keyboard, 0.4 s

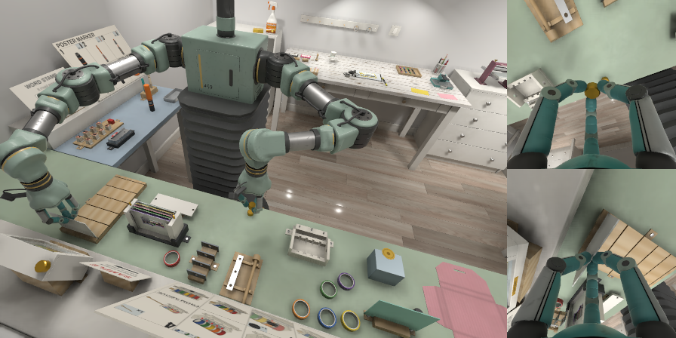R -526 637 428, 0 100 1, 29 0 96, 1, tips 0 -9 147, 8 5 146, -5 5 147. L 36 598 473, 0 100 0, -98 0 18, 20, tips 0 19 146, 14 -9 147, -15 -9 146. Base. Camera 742, 4 68 73, 100 -6 0

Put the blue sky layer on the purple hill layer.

R> r33 z29 thumb 0 12 -10 index -13 -8 -14 middle 14 -8 -16 L> x15
